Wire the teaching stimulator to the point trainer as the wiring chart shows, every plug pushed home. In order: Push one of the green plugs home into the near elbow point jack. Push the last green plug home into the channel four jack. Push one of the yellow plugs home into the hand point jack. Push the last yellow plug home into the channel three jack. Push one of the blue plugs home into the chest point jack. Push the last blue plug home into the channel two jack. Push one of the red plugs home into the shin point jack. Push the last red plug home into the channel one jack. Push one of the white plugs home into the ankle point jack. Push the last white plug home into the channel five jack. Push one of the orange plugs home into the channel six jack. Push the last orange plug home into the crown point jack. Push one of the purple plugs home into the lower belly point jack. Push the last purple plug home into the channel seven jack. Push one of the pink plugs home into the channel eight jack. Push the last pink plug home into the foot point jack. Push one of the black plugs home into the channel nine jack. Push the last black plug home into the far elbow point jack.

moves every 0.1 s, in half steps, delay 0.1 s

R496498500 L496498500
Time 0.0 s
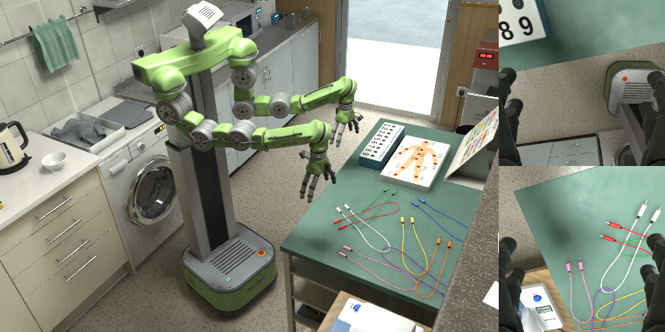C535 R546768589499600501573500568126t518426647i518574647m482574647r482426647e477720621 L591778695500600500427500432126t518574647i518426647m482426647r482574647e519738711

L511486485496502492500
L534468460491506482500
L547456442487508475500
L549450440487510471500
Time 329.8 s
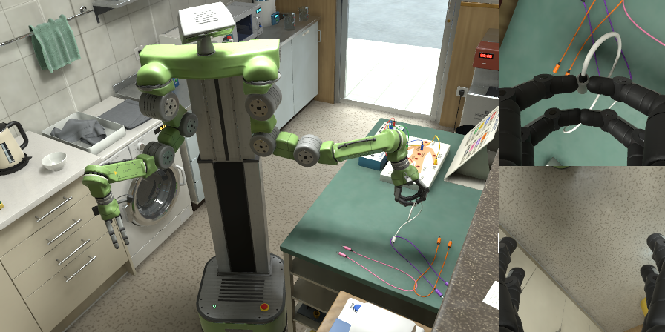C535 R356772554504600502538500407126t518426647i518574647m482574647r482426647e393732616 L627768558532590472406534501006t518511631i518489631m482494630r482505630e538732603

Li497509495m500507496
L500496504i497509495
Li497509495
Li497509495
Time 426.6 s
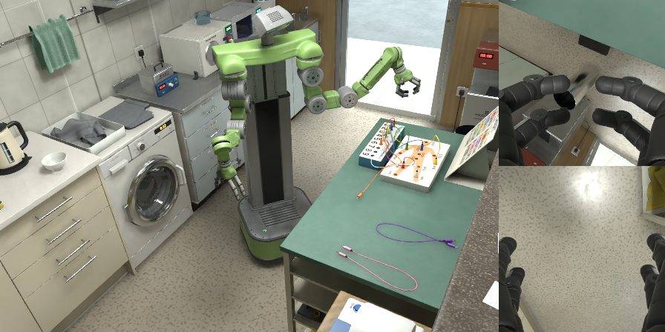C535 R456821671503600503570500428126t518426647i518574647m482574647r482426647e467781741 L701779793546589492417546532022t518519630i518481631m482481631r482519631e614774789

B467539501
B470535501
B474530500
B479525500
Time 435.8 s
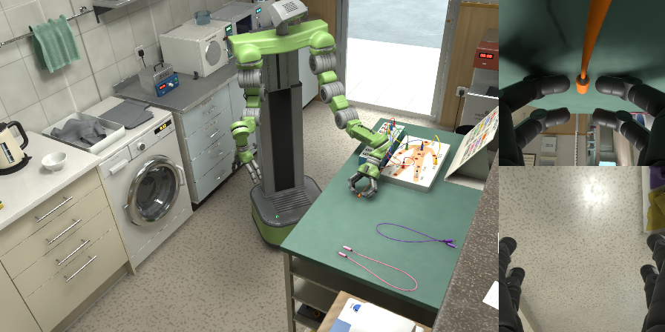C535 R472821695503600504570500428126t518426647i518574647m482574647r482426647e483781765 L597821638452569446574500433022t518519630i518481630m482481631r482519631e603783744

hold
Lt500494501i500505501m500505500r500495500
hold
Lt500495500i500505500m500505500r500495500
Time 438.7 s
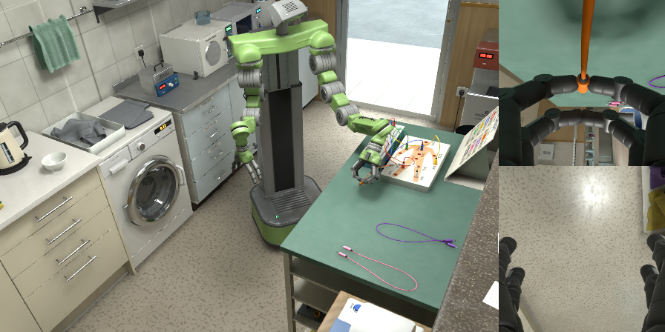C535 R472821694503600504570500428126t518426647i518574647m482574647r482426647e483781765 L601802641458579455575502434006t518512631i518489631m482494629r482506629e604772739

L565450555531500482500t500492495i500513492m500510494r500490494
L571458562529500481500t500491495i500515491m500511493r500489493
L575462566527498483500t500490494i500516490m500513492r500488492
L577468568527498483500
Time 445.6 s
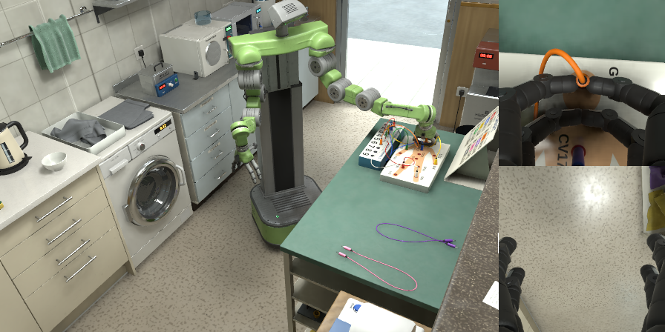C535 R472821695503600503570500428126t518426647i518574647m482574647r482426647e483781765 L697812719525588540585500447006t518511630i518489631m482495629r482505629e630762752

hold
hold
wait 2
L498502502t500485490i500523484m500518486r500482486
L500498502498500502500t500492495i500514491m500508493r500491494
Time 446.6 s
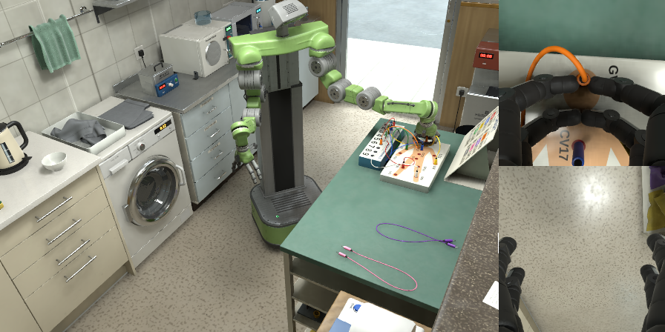C535 R472821694503600504570501428126t518426647i518574647m482574647r482426647e483781765 L697810719518594528585500447011t518514630i518487630m482489630r482511629e633761757

L500482504481500511500i500497501r500503501
Lt501500500
Lt500499500i500501500
Lt500496500i500503499m500503500r500497500
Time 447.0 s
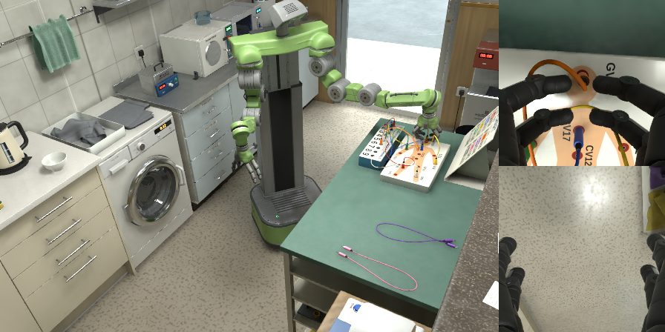C535 R472821695503600503570500428126t518426647i518574647m482574647r482426647e483781765 L697807719511598518585500447017t519516630i518483631m482484630r482516631e634759759

Lt499495500i500505499m500505500r500495500
L498496504i500505500r500495500
Lt500497500i500505500m500504500r500496500
Lt500498498i500505497m500505497r500495497
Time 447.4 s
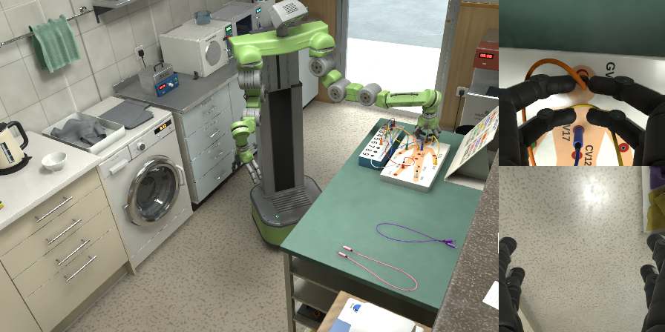C535 R472821695503600503570500428126t518426647i518574647m482574647r482426647e483781765 L697807719511598518585500447007t518511630i518488631m482489630r482511631e634759759

Lt500500501i500502500m500501500r500499500
L498500500t500499499i500504498m500504498r500495498
L498512502t500495498i500509496m500509496r500491496
L498522504t500499500i500500501m500500501r500499500
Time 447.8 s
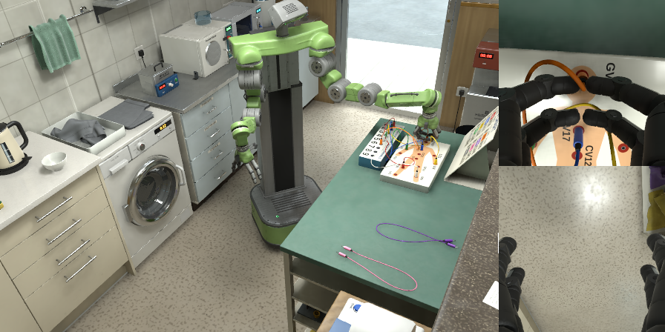C535 R472821694503600504570500428126t518426647i518574647m482574647r482426647e483781765 L698807719511598518585500447003t518510630i518492629m482492629r482508629e634760759

L496530504t500497499i500503499m500502499r500498499
L496538504t500496499i500506498m500504498r500496498
L496536504t500497500m500504498r500496498
Lm500504498
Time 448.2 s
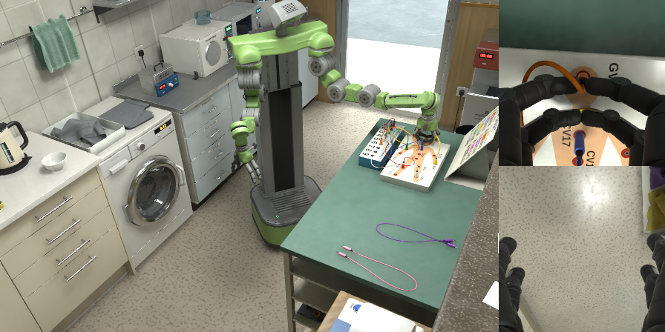C535 R472821695503600503570500428126t518426647i518574647m482574647r482426647e483781765 L697810719513598518585499447003t518510627i518490628m482494629r482506629e633762759

L498526504t500496501i500507499m500504498r500496498
Lt500495500i500508498m500505497r500495497
L498524504
L498514504t500498501i500505500m500501499r500499499
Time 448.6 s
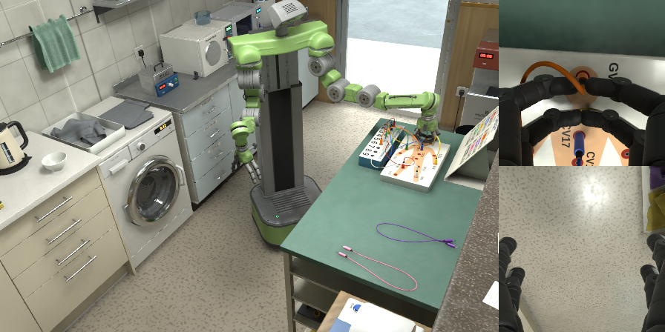C535 R472821695503600503570500428126t518426647i518574647m482574647r482426647e483781765 L697810719513598518585499447003t518510627i518490628m482494629r482506629e633762759

L498502506t500503503i500498502m500495501r500506501
L498492506t500507503i500493503m500490502r500510502
L500482504t500504503i500495503m500494502r500507502
L500472504t500508501i500491501m500491501r500509501
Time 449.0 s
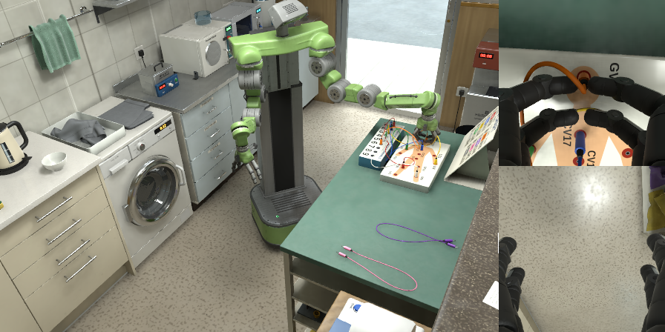C535 R472821694503600504570501428126t518426647i518574647m482574647r482426647e483781765 L697808720511598518585500447013t518515631i518486631m482486630r482514630e633760760

L498470504t500510501i500489500m500488500r500512500
L496474502t500515500i500484500m500484500r500516500
L498478500t500514503i500485503m500484503r500516503
L498486500
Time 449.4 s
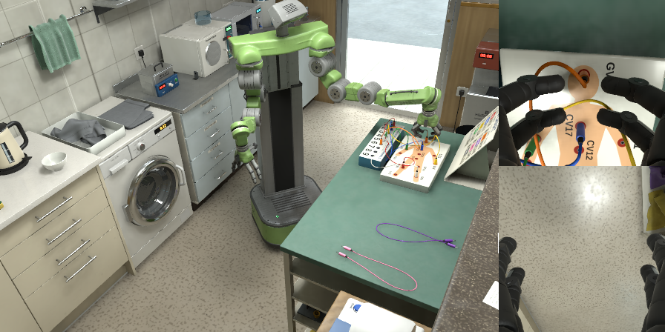C535 R472821695503600503570500428126t518426647i518574647m482574647r482426647e483781765 L697803720511598518585500447042t518529632i518472631m482472631r482529631e634757759

L498492502t500503500i500495501m500495501r500505501
L498492502t500504504i500493507m500493507r500507507
L498488502t500509512i500492512m500493512r500507512
L498486502t500514513i500486512m500487512r500513512
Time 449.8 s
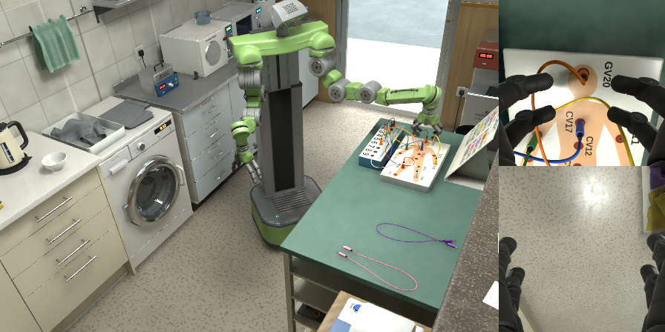C535 R472821695503600504570500428126t518426647i518574647m482574647r482426647e483781765 L697801720511598518585500447060t518537638i518461639m482461639r482539639e634756759

L498484502
L498484502m500494503
L498486502i500499501
L498486502
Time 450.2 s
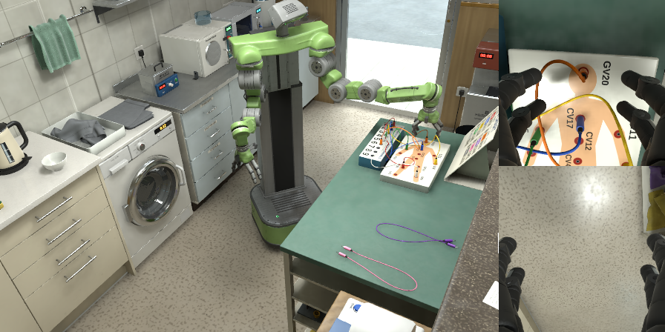C535 R472821695503600504570500428126t518426647i518574647m482574647r482426647e483781765 L697798720511598518585500447080t518547647i518452646m482452646r482548646e634754759

L498486502
L498486502
L498484500500498500500
L498474498498488496500
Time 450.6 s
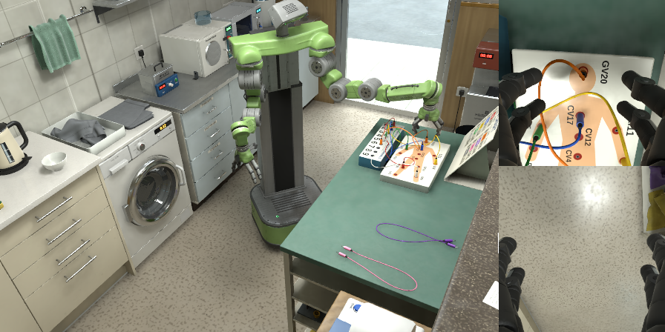C535 R472821695503600504570500428126t518426647i518574647m482574647r482426647e483781765 L697796720511598518585500448079t518548646i518452647m482452647r482548646e634752759

L496466496497478490500
L492466492497472488500
Re500498498 L485472489497470490500e490490492
L479474487495468488500
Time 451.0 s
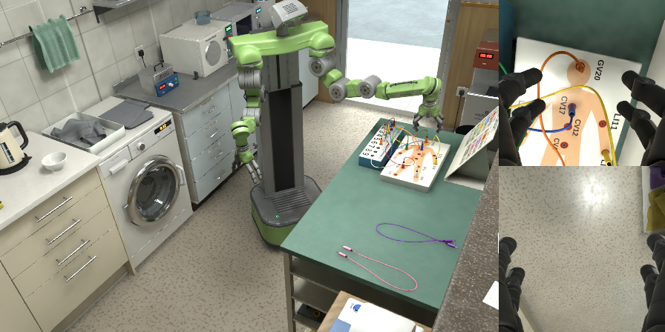C535 R472821695503600504570500428126t518426647i518574647m482574647r482426647e483781765 L695788717516597518594490468079t518548646i518452647m482452647r482548646e632748758

L471478483495468488500
L459480476495470490500
L447484471495474490500
Re500498498 L438488467496478492500e463502486
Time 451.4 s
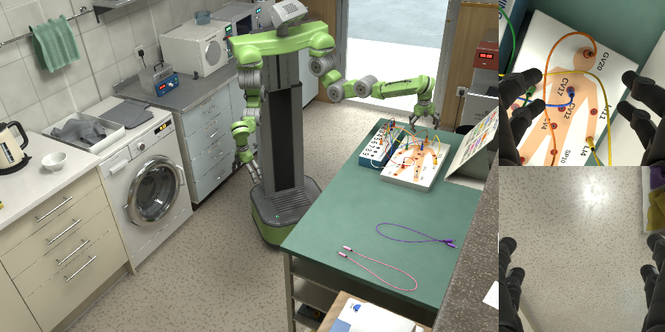C535 R472821695503600504570501428126t518426647i518574647m482574647r482426647e483781765 L688785712520596517598482488079t518548646i518452647m482452647r482548646e626747757

L436494467496484494500e467502484
L459496480498492498500e478498491
Le496498494
hold
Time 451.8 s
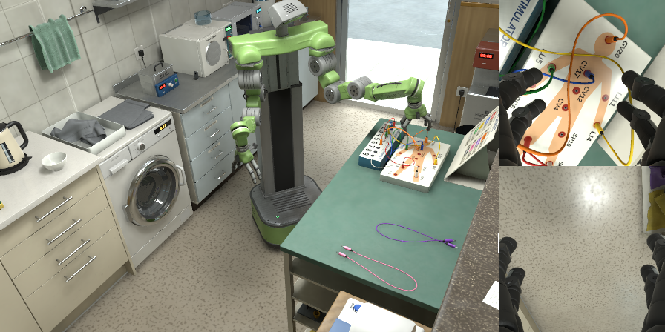C535 R472821694503600504570500428126t518426647i518574647m482574647r482426647e483781765 L679784707522596517598479496079t518548646i518452647m482452647r482548646e621747755

hold
hold
hold
B501499500
B505496500
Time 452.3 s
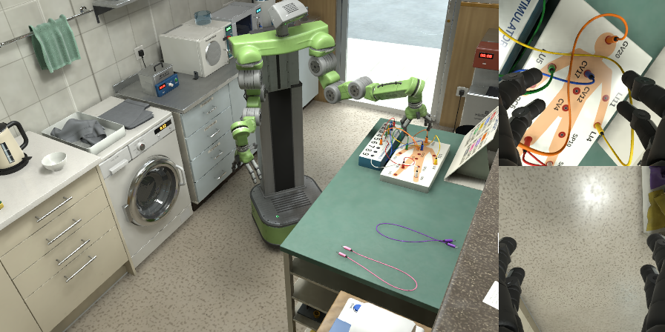C535 R472821695503600504570500428126t518426647i518574647m482574647r482426647e483781765 L679784708521596517598479496079t518548646i518452647m482452647r482548646e621747755

B511492500
B517488500
B523483500
B528479500
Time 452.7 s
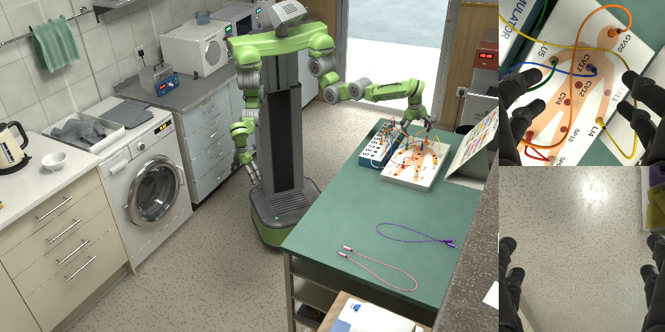C535 R470821688503600503570500428126t518426647i518574647m482574647r482426647e480781757 L677784701521596517598479496079t518548646i518452647m482452647r482548646e618747747

B532476500
B537472500
B542469500
B545466500
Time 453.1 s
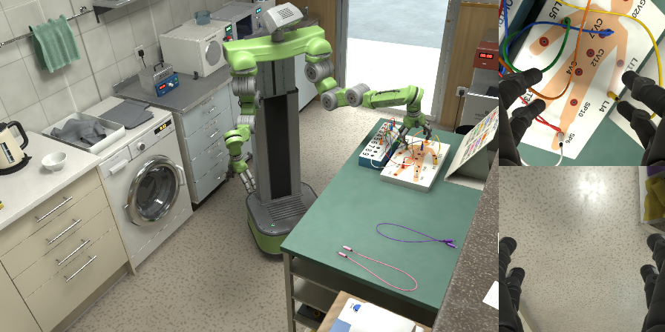C535 R463821671503600503570500428126t518426647i518574647m482574647r482426647e473781738 L670784684521596517598479496079t518548646i518452647m482452647r482548646e610747728

B548464500
B551462500
B554460500
B556459500
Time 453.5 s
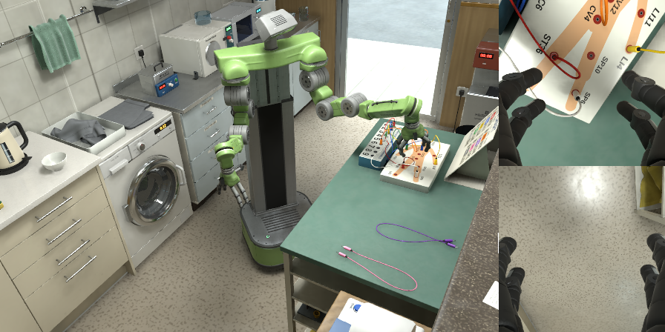C535 R453821645503600504570500428126t518426647i518574647m482574647r482426647e463781712 L660784658521596517598479496079t518548646i518452647m482452647r482548646e600747702

B556458500
B557457500
B557457500
B556459500
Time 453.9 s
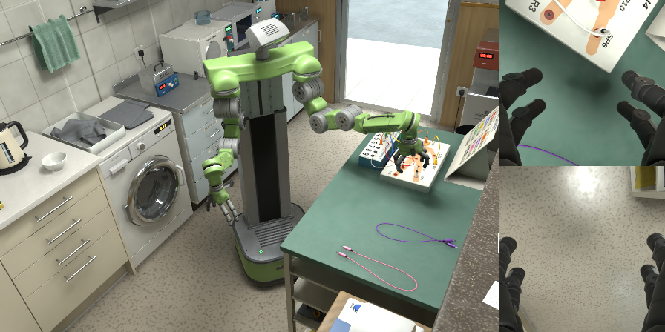C535 R441821616503600504570500428126t518426647i518574647m482574647r482426647e451781683 L648784629521596517598479496079t518548646i518452647m482452647r482548646e589747673

B555459500
B553461500
B551462500
B548464500
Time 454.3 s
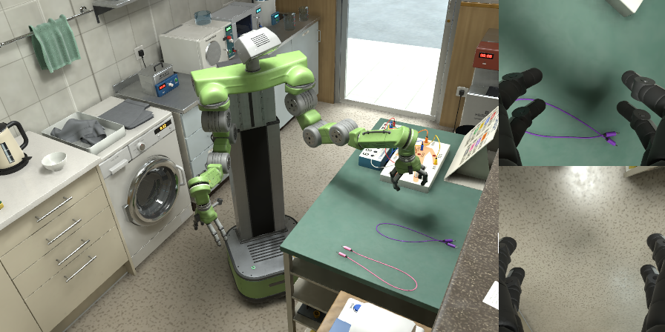C535 R430821588503600504570500428126t518426647i518574647m482574647r482426647e440781656 L637784601521596517598479496079t518548646i518452647m482452647r482548646e578747645

B545467500
B541470500
B536473500
B532476500
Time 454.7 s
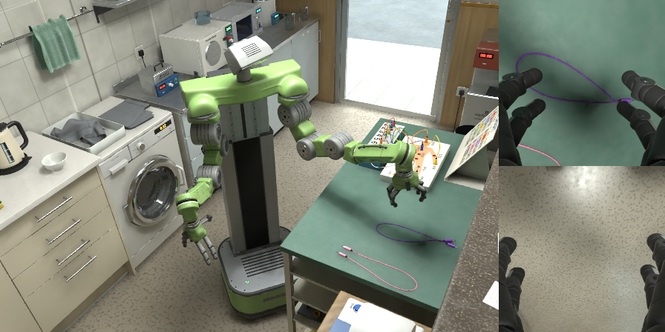C535 R422821565503600504570501428126t518426647i518574647m482574647r482426647e432781635 L628784578521596518598479496079t518548646i518452647m482452647r482548646e569747624

B527480500
B521484500
B516488500
B510492500
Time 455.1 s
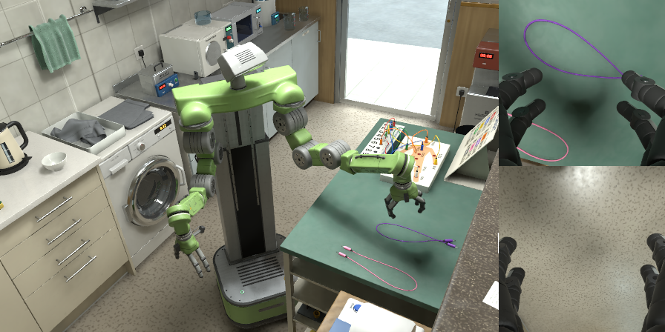C535 R416821552503600504570500428126t518426647i518574647m482574647r482426647e428781623 L623784565521596518598479496079t518548646i518452647m482452647r482548646e565747613

B504496500
hold
hold
hold
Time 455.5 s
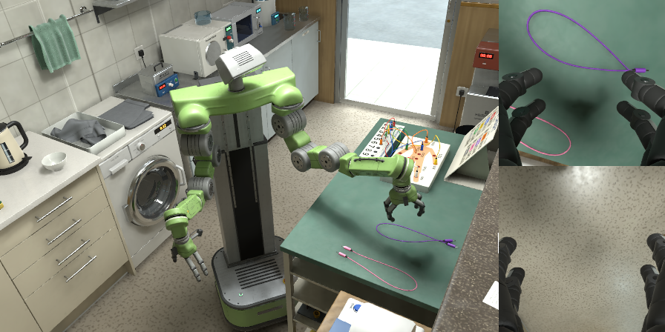C535 R415821551503600503570500428126t518426647i518574647m482574647r482426647e427781622 L622784564521596517598479496079t518548646i518452647m482452647r482548646e564747611

hold
hold
hold
hold
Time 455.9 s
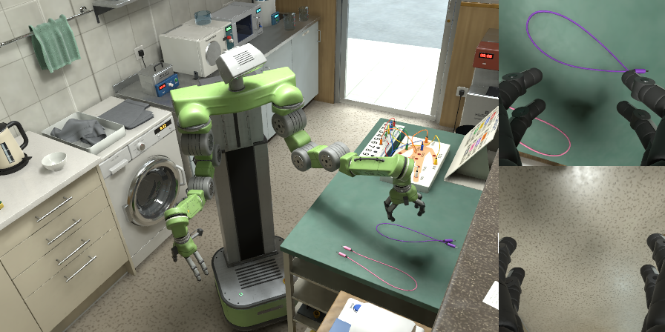C535 R416821551503600504570501428126t518426647i518574647m482574647r482426647e427781622 L622784564521596517598479496079t518548646i518452647m482452647r482548646e564747611

hold
L508478500498494498500t500495499i500504500m500505500r500495499
L516462499496486494500t500490492i500510492m500510492r500489491
L520470499492476492500t500488488i500512489m500512489r500487487e512488491
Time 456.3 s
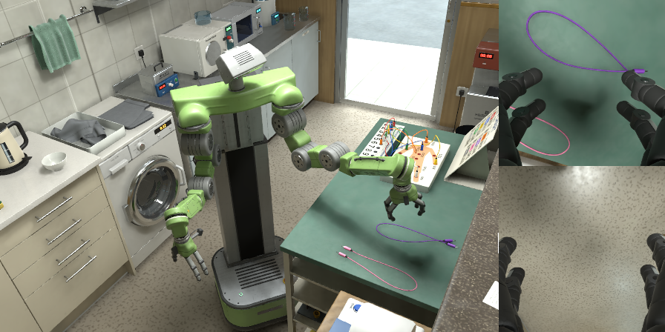C535 R416821551503600504570500428126t518426647i518574647m482574647r482426647e427781622 L624780563522596517597477501069t518542644i518457645m482457645r482542644e565744611

L522488499489468489500t500488486i500512485m500512485r500488486e514504493
L526496497489466487500t500490491i500510490m500511490r500489492e512508493
L528502497489468487500i500510495m500511495r500489497
L530508498489468489500i500510498m500510498r500490499
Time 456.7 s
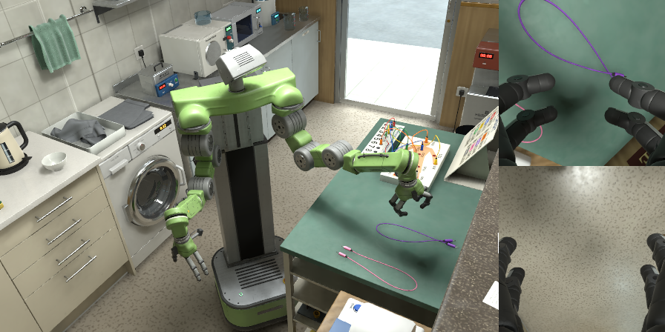C535 R416821551503600503570500428126t518426647i518574647m482574647r482426647e427781622 L630779562525595516593471523043t518529631i518470631m482470631r482529631e568745609

L532512498487466489500t500498500i500505500m500505500r500495500
L534516498487466487500t500496500i500505500m500505500r500495500
L534520498487468487500t500493500i500504500m500504500r500497500
L534522498487468489500
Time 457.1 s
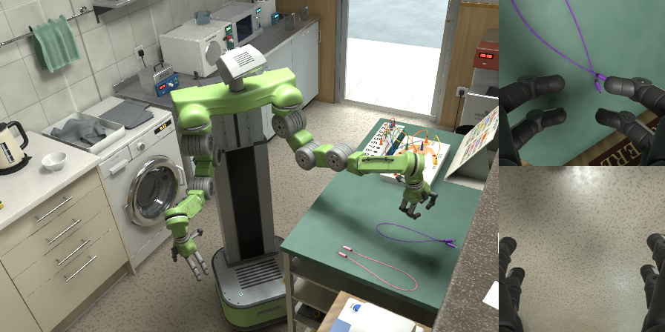C535 R416821551503600503570500428126t518426647i518574647m482574647r482426647e427781622 L638783561530594514579467552029t518524631i518479631m482479631r482520631e572747609

L536524498485468489500t500496500
L536526498485468487500t500501500r500499500
L534530500485468487500t500499499i500506498m500506498r500494498
L534530500485468489500t500499500i500501500m500501500r500499500
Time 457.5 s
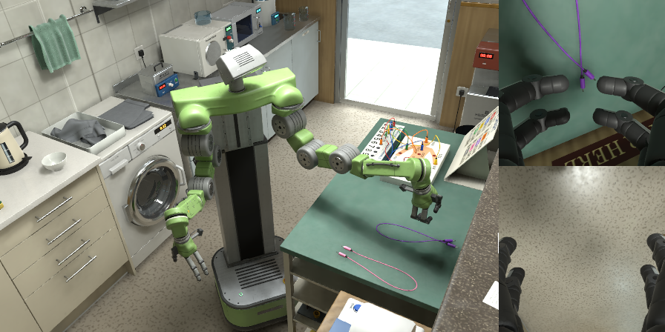C535 R416821551503600503570500428126t518426647i518574647m482574647r482426647e427781622 L646788560533593512563468571025t518521631i518481631m482481630r482519631e575750608

L534530498485468489500t500497499i500504499m500503499r500497499
L532532500485468489500t500499501i500498501m500497501r500503501
L530532499483468489500
L528532499483468489500
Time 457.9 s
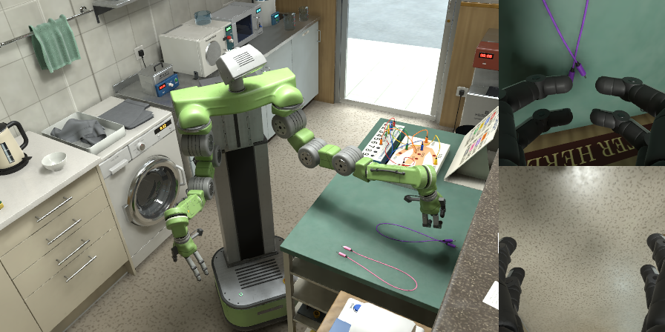C535 R416821551503600504570500428126t518426647i518574647m482574647r482426647e427781622 L654796560537592510541474587020t518519630i518483630m482483630r482517630e578752608

L526530501483468489500
L524528501483470489500i500499500
L520528503482470491500
L516526503482470491500
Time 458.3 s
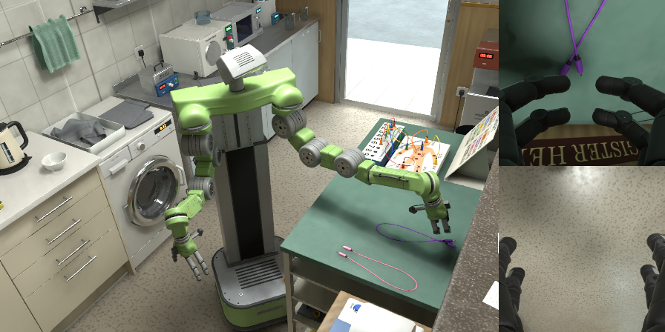C535 R416821551503600504570500428126t518426647i518574647m482574647r482426647e427781622 L660803559542591508517484597022t518520631i518481631m482481630r482519631e579755609

L514522505482468491500
L510520504480470491500
L506520504482474491500
L502512504490484496500
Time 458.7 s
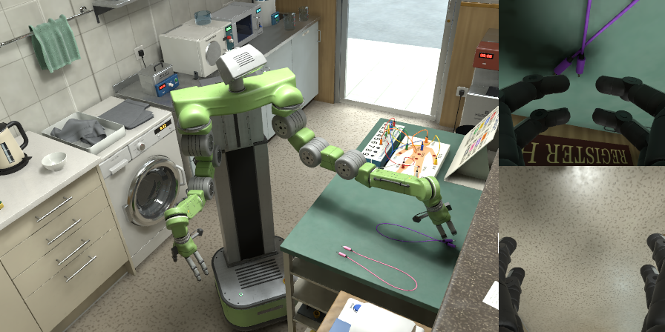C535 R416821551503600504570500428126t518426647i518574647m482574647r482426647e427781622 L663808560546589506493497600022t518520631i518481631m482481630r482519631e579759610

hold
hold
hold
L498514506499506488500
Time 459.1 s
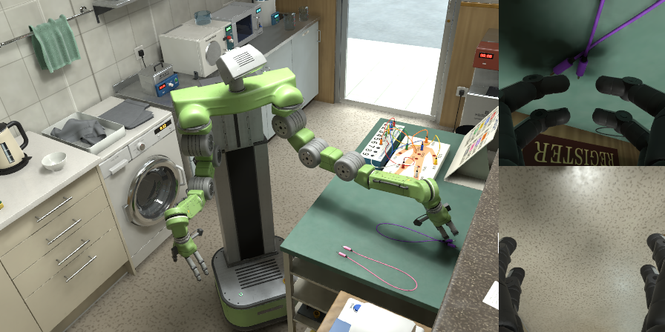C535 R416821551503600504570500428126t518426647i518574647m482574647r482426647e427781622 L664809560546588506488500599022t518520631i518481631m482481630r482519631e579759610

L500530508499514476500
L500536510501516472500
L498532508501516470500
L496532504501514470500
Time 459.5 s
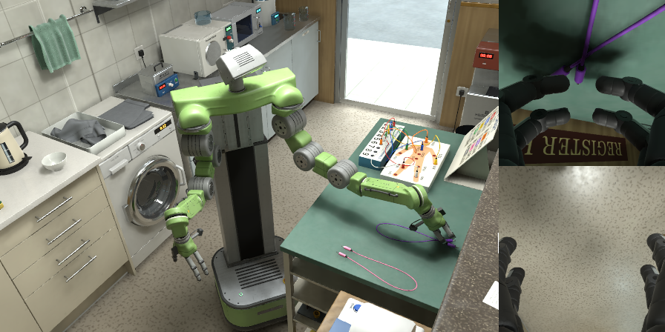C535 R416821551503600504570500428126t518426647i518574647m482574647r482426647e427781622 L664816561562578500499501600022t518520631i518481631m482481631r482519631e571776616

L498528502501514472500
L510516500501508482500
L522506501
L528504499
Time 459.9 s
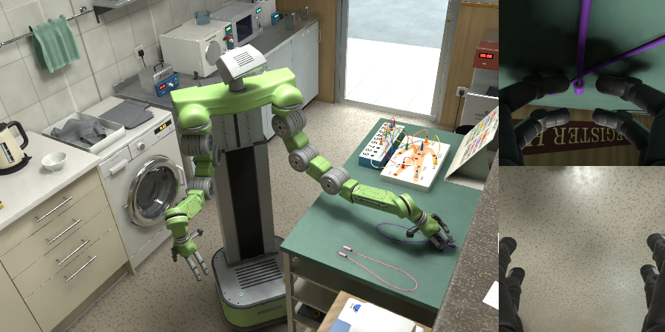C535 R416821551503600504570500428126t518426647i518574647m482574647r482426647e427781621 L667820561572569496505500600022t518520631i518481631m482481631r482519631e568782619

L524508499
L514504499
hold
hold
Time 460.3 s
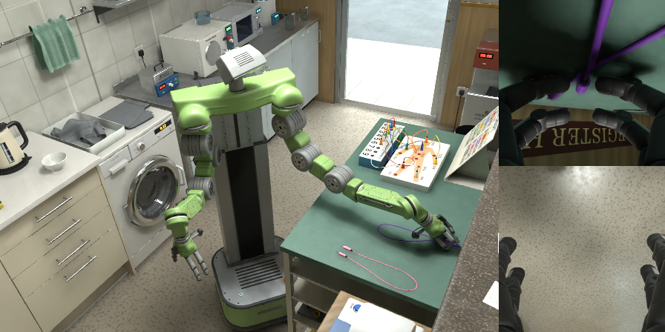C535 R416821551503600503570500428126t518426647i518574647m482574647r482426647e427781621 L671821561572569496505500600022t518519631i518481630m482481631r482519631e571780617

hold
hold
Li500499501
hold
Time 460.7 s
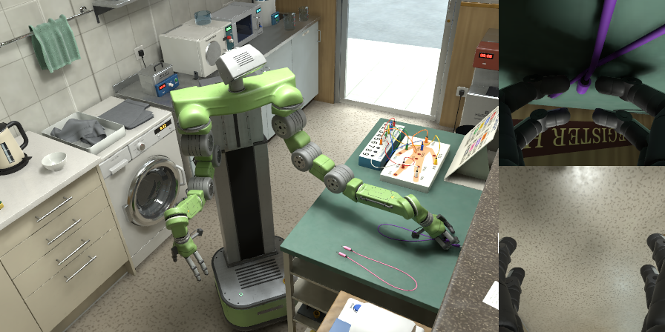C535 R416821551503600504570500428126t518426647i518574647m482574647r482426647e427781621 L671821561572569496505500600022t518519630i518481630m482481631r482519631e571780617

hold
Lt501500500
hold
L500502504
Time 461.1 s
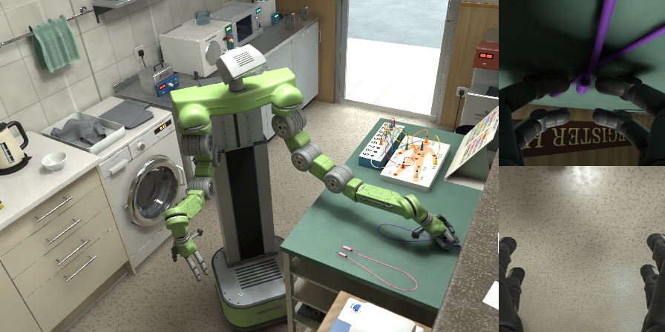C535 R416821551503600504570500428126t518426647i518574647m482574647r482426647e427781621 L671821561572569496505500600022t519519630i518481631m482481631r482519631e571780617

L506500506
L510498506
L506502504
Lt499501501
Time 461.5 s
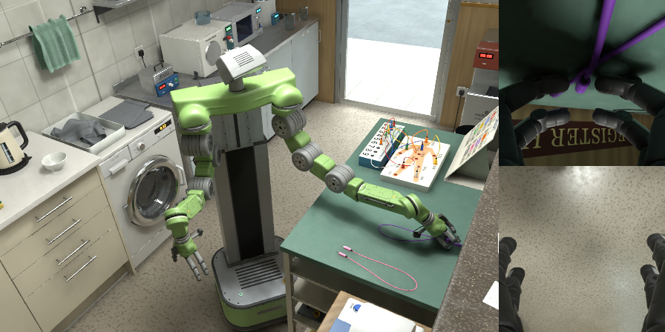C535 R416821551503600504570500428126t518426647i518574647m482574647r482426647e427781621 L672821561572569496505500600022t519519630i518481631m482481631r482519631e572779617

L498504502
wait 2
Lt500496500i500504500m500504500r500495500
Lt500495500i500505500m500505500
Lm500505500r500495500
